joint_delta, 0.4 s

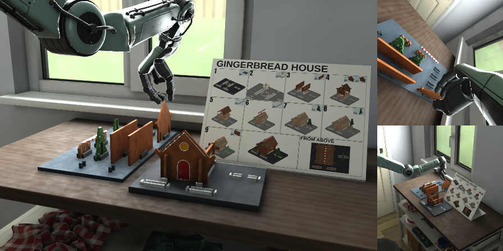R joints 17 51 54 26 -91 -98, 798 -137 153, 26 -27 -93, 21 95 -21, 16, tips 19 38 149, 31 74 150, 8 74 150, -13 49 80. Torso joints 716. Base. Camera -195 -501 351, 93 27 -26, 28 -96 2

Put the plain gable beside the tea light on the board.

R473534431473533423501t500500500i501500500m500500500r499500499 B500500500
